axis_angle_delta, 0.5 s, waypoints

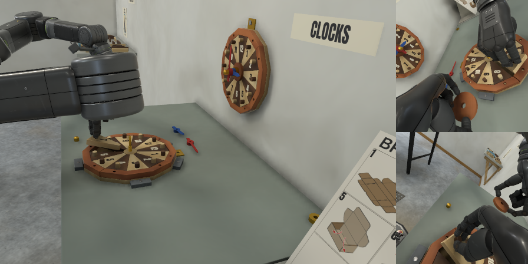R 329 53 76, -9 5 -99, 1 100 5, 5, tips 15 35 124, 23 54 125, 6 54 126, -10 41 59, -21 40 54. L 415 200 122, 0 0 -100, -64 77 0, 30, tips 16 -16 108, 16 -78 109, 7 -45 64, -10 -43 56, -22 -42 51. Base. Camera 274 -843 455, 36 85 -39, 93 -37 5

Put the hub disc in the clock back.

right position: -0.1 0.1 0.2; rotation: 0.45 0.87 0.21 2.2; gripper: 0.0; thumb: 0.0 0.7 -0.2; index: -0.1 -0.3 -0.1; middle: 0.1 -0.4 -0.2; ring: -0.1 0.1 -0.2; little: 0.0 0.1 -0.1
left position: 0.0 0.0 0.0; gripper: 1.5; thumb: 0.0 -1.0 -0.3; index: 0.1 1.0 -0.3; middle: 0.0 0.0 0.0; ring: 0.0 0.0 0.0; little: 0.0 0.0 0.0
base: 0.0 0.0 0.0
